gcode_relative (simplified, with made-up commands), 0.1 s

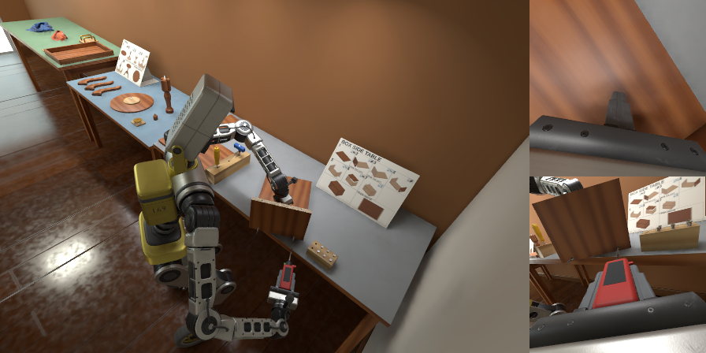R 347 -334 752, 59 81 0, 81 -59 0, 42. L 500 -11 772, 32 3 -95, 8 -100 0, 0. Base. Camera -50 -776 1780, 35 66 -66, 91 -40 9

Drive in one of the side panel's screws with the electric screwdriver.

T1 G91 G1 X-0.1 Y0.3 Z0.4 A0.0 B0.0 C0.0 S31.8
